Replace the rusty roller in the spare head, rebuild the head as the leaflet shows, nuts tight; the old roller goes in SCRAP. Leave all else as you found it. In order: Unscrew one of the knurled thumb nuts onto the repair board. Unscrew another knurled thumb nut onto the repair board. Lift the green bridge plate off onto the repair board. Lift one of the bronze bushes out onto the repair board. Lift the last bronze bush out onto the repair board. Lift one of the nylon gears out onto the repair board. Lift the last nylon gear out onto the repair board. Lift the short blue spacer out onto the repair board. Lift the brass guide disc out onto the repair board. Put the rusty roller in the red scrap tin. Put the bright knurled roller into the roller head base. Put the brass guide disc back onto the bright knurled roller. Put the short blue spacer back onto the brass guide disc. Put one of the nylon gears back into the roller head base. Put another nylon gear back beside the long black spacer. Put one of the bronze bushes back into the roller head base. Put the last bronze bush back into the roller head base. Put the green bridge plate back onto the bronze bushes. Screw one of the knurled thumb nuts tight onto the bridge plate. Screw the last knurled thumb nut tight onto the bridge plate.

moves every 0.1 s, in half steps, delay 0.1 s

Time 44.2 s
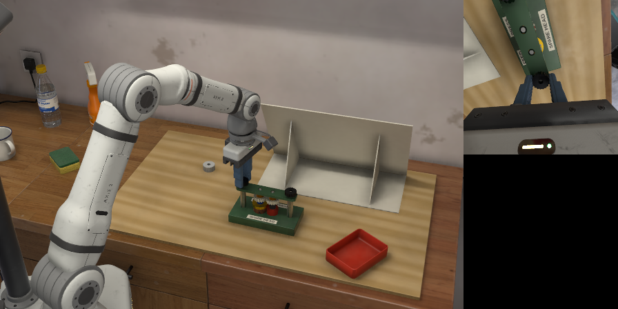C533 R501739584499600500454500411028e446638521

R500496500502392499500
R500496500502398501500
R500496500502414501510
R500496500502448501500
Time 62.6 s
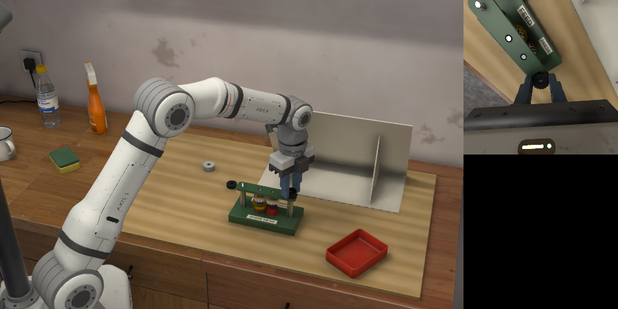C533 R531740572500600500571500570027e462646520

R502500501500390500500
R502500501502390501500
R502500501502390501500
R502500501502390499500
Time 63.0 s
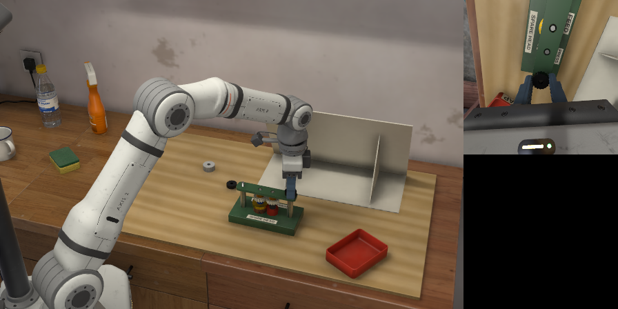C533 R531740572500600499495501600027e462646520

R502500501502388499500
R502500501502388499500
R502500501502390501500
R502500501502390501500
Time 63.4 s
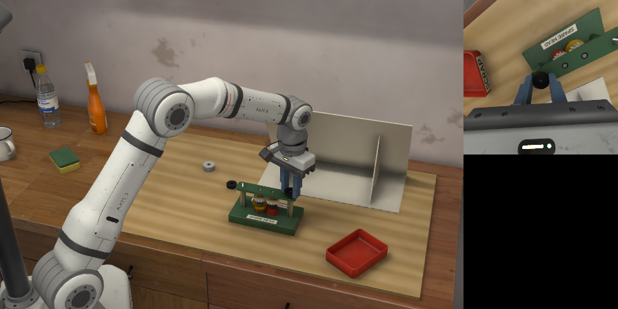C533 R531740572500600499422500563027e462646520

R502500501502390501500
R502500501502390501500
R502500501502388501500
R502500501502388501500
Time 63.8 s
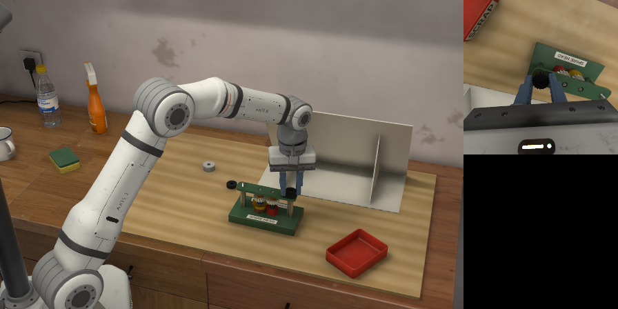C533 R531740572500600500401500485027e462646520

R502500501502390501500
R502500501502390501500
R500500500500390500500
R500500500501390498500
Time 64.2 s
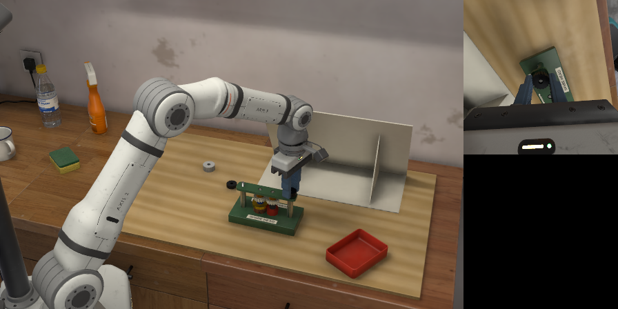C533 R531740572500600500445500416027e462646520

R500500500502390499500
R500500500502398501500
R500500500502414501510
R500500500502448501500
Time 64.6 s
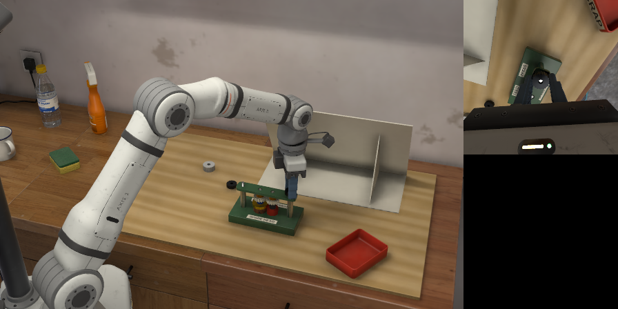C533 R531740572500600499520500402027e462646520

hold
hold
hold
R500498500
hold
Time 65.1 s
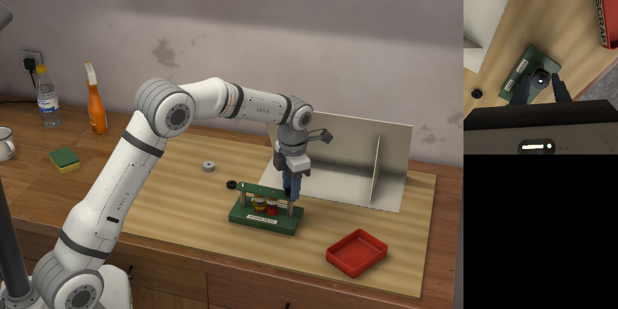C533 R531740572500600500535500406037e462646520

hold
hold
R500500500500536500500
R500500500500574500500
R500500500500596500500
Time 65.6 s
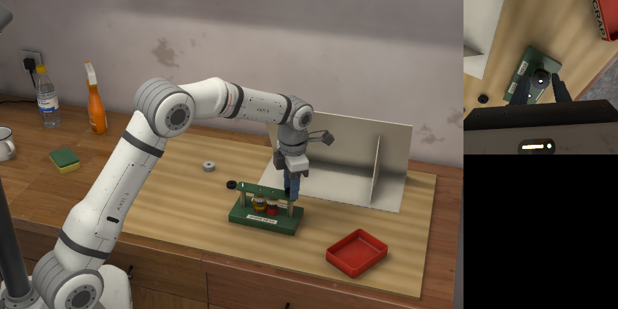C533 R531740572500600500516500401037e462646520

R500500500498606499500
R500500500498610499500
R500500500500610500500
R498500499500610500500
